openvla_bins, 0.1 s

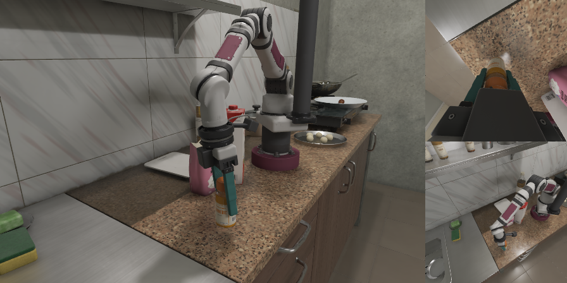R 30 130 595, 14 93 33, -40 -25 88, 43. Camera 1168, -2 -96 -28

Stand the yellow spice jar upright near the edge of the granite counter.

128 130 129 128 128 128 104
